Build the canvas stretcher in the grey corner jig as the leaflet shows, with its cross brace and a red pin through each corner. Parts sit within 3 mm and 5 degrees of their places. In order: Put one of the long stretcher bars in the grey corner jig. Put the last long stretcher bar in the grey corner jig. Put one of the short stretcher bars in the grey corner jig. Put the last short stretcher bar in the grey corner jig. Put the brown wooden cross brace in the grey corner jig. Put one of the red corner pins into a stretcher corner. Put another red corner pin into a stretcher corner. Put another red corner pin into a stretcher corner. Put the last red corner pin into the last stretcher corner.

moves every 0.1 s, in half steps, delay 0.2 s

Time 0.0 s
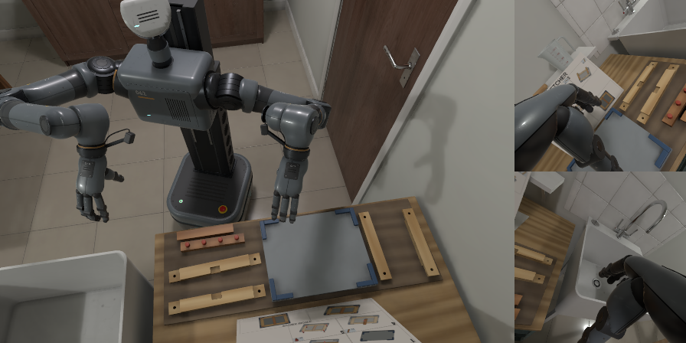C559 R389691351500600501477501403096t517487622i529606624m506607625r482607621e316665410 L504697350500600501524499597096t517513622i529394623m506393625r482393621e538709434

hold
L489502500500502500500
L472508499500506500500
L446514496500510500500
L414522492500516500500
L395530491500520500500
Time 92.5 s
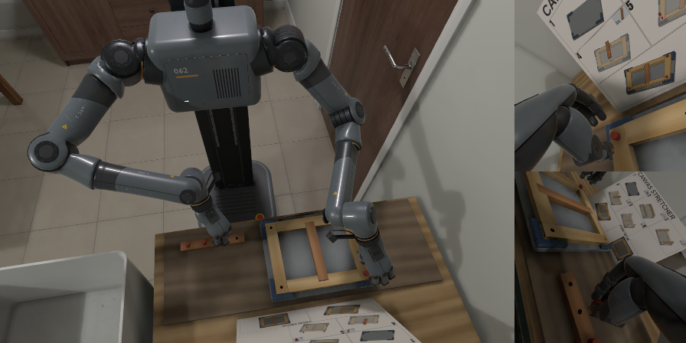C559 R458745342490599489567499426007t516534624i524556626m506559624r487551621e365662365 L566744312515599506459501591035t516479623i526428624m506427624r485427621e560697421

R582476433500504500500e572508468
R580482433
R580486433
R580492433499502498500
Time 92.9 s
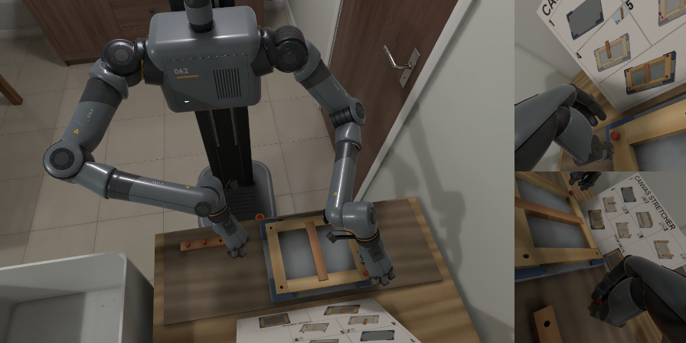C559 R474740328489599490566500425007t516534624i524556626m506559624r487551621e381664358 L567744311515599506459501591035t516479623i526428624m506427624r485427621e560698421

R582496433
R580502433497502499500
R577506437497502499500
R562512448497502499500
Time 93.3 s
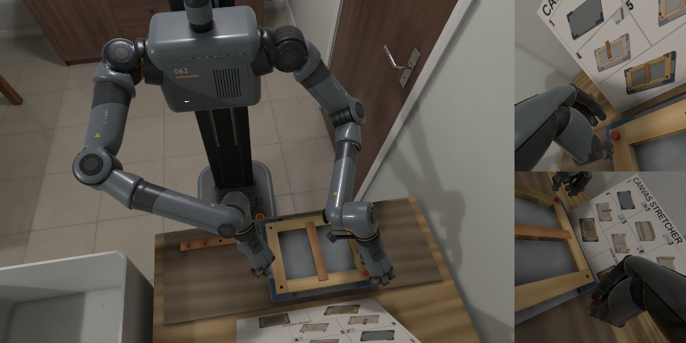C559 R492739314489599491565500424007t516534624i524556626m506559624r487551621e400665355 L566744312515599506459501591035t516479623i526428624m506427624r485427621e560698421

R541520466497502499500
R521526482
R506532492
R499526498
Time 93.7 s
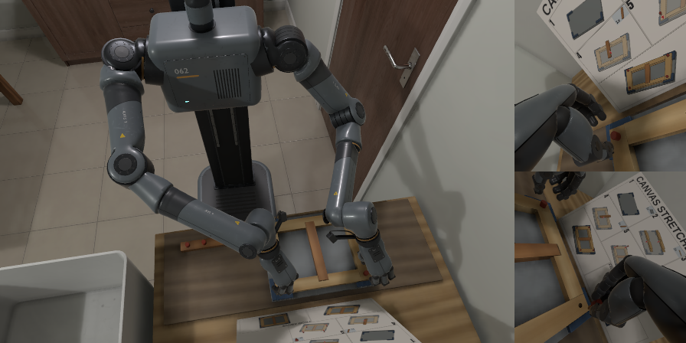C559 R504742305489599490563500423007t516534624i524556626m506559624r487551621e414667357 L567744312515599506459501591035t516479623i526428624m506427624r485427621e560698421

hold
R500504500
hold
hold
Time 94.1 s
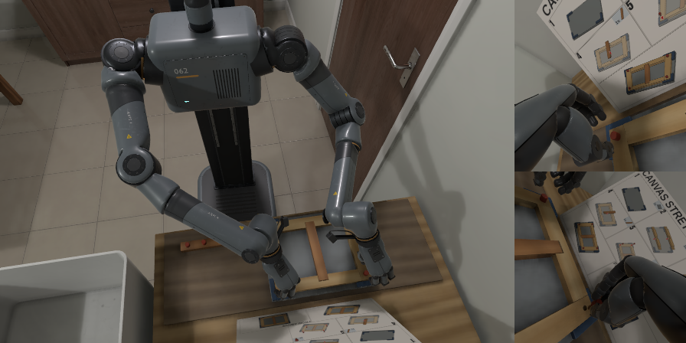C559 R504746304489599490563499423007t516534624i524556626m506559624r487551621e416668358 L566744311515599506459501591035t516479623i526428624m506427624r485427621e560698421

R501504502499500496500
R501510504500500494500
R499516503
R498516501499500498500
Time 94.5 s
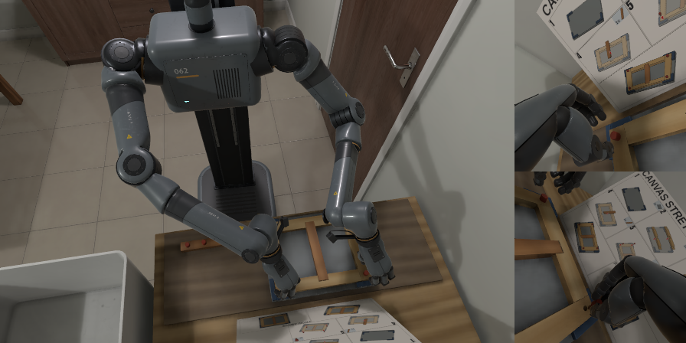C559 R505747304491599489563497423007t516534624i524556626m506559624r487551621e415669358 L566744311514599506459501591035t516479623i526428624m506427624r485427621e560698421

R500510500
hold
hold
R500506500t501507498i500494498m500499500
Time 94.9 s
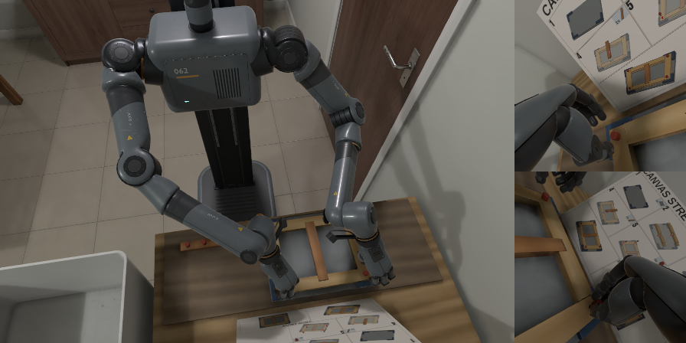C559 R504750304492599489563496423007t516534624i524556626m506559624r487551621e415670359 L566744311515599506459501591035t516479623i526428624m506427624r485427621e560698421

R497510499t502510497i499492497m500498500
R497512499
R500510500502500499500t502510497m500497499
R500508500
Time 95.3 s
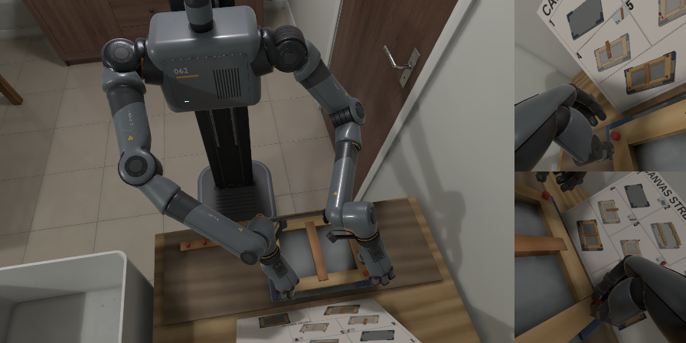C559 R504751304493599489563496423006t516535624i524556625m506559625r487551621e416671359 L566744312515599506459501591035t516479623i526428624m506427624r485427621e560698421

hold
hold
R498500501t501505499i500496499m500499500 Lt500499500i500501500m500501500r500504500
Rt500499500i500499500m500500501 Lt501496500
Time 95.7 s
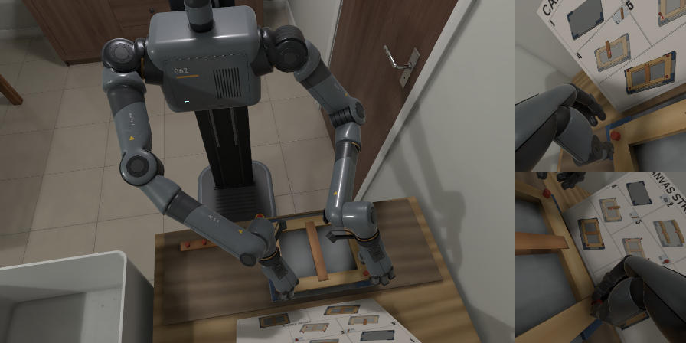C559 R504752304493599490563497423006t516535624i524555625m506559625r487551621e416671359 L566744312515599506459501591035t516479623i526428624m506427624r485427621e560698421

Ri500501500m500501500r500501500 Lt500498500m500502500r500501500
R500500500t500499500i500502500m500502500r500502500 Lt500499500m500501500r500501500
Rt500499500i500503500m500503500r500503500 Lt500496500i500502500m500501500
R500496500t500498500i500503500m500503500r500504500 Lt500501500i500500501
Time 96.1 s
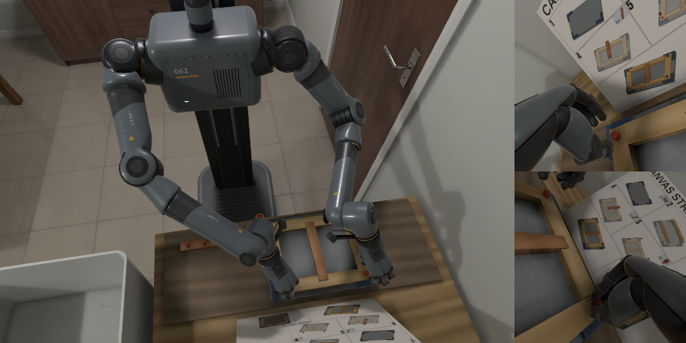C559 R504752304493599490563497423009t516533624i524557626m506560625r487552621e416671359 L567744312514599506459501591032t517477623i526429624m506429624r485430621e560698421

R500486500t501492499i501510499m500508499r499511500e494504500 Lt500497500i500501500m500501500
R500478500i501510499r499515500e490498497 Lt500500501i500502500m500502500
R500480500m500504500 Lt500498500m500501500
R498482501t500498500 L496498501t501494499i500504499m500502500
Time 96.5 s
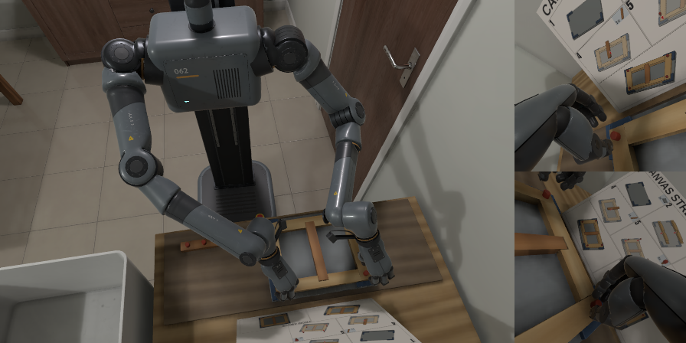C559 R504750304493599490563497423020t516528624i525564625m506566625r486560621e415671359 L567744311514599506459501591029t517475623i526430625m506430624r485431621e560698421

R484484508500504500500 L482490504500504500500t500501500i500501500m500501500
R462482518500506500500 L459484510500512500500t500502500i500499500
R431476533501512497500 L426482518500522500500
R406472546503516497500 L395484527500528500500e501504521
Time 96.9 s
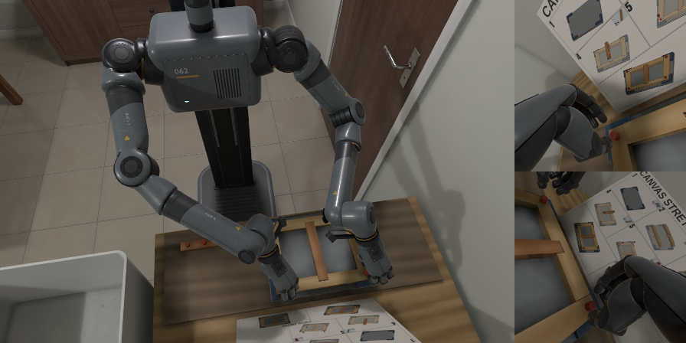C559 R502746305493599490562496422027t517525623i526569625m506568625r485569621e409669357 L564743312514599505462501592025t517473623i525433624m506431624r485431621e560698422

R392472553505518496500 L377486531500532500500
R386472555505520496500e383486516 L376490533502534499500
R384474556506522498500 L375492531502534499500
R388474555506520498500 L377494531501534502500
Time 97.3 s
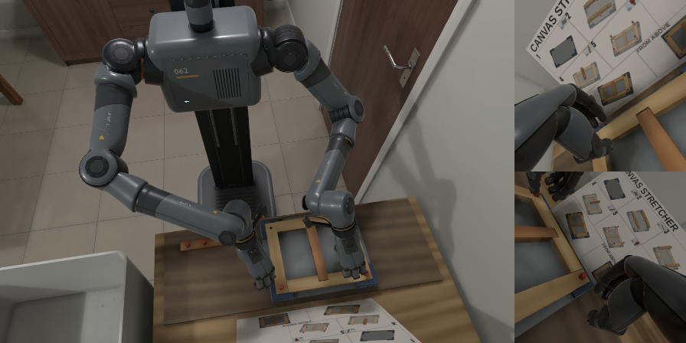C559 R482741315495600492552496415027t517525623i526569625m506568625r485569621e385666358 L541740318515599502482501598027t517475623i526431624m506431624r485431621e560699426

R386476555506520498500 L375498531501534502500
R384478556506520498500 L375498531500534500500
R386480555503520497500 L375500529500534500500
R385480553503520497500 L377502529501536502500e479510478
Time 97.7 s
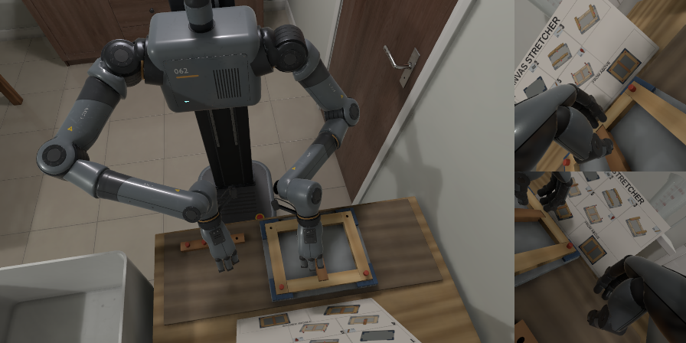C559 R457735327496600496539497408027t517525623i526569625m506568625r485569621e362660366 L515739324516599498507501600027t517475623i526431624m506431624r485431621e556703426

R385480553503520497500 L375504531501536502500e476510474
R388482555505520496500 L377506531501534502500e469514473
R392486553505520496500 L377510531501534502500
R400490548504518499500 L375512531501534502500
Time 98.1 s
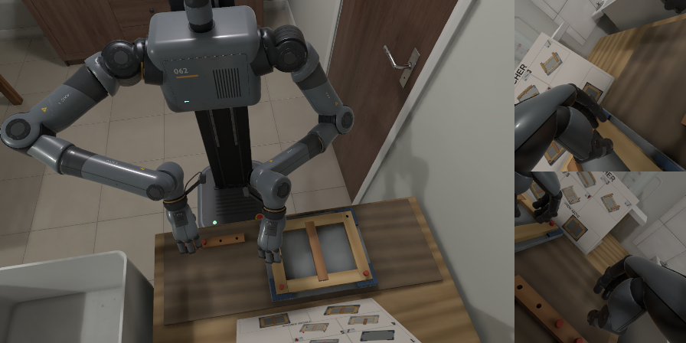C559 R433731338499600497525498403027t517525623i526569625m506568625r485569621e343649382 L488739331514599494533501594027t517475623i526431624m506431624r485431621e550705420

R427496534502512499500 L377512531500534500500
R456500520502508499500 L379514530500534500500
R480502509 L385518528501532502500
L394520525501530502500
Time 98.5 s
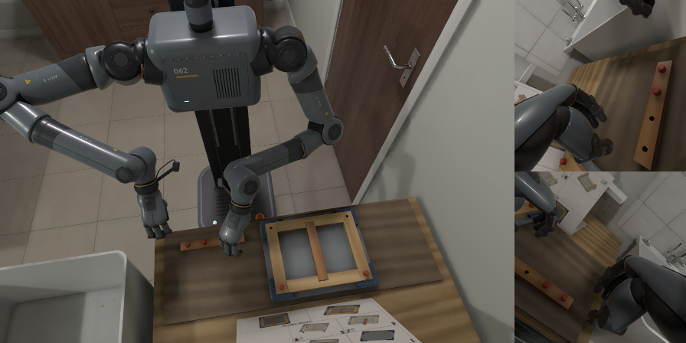C559 R415729347501600499514499401027t517525623i526569625m506568625r485569621e335640397 L461741338513599490556501583027t517475623i526431624m506431624r485431621e539709413

L422522519501522502500
L452524513501514502500
L479526505
L496530501
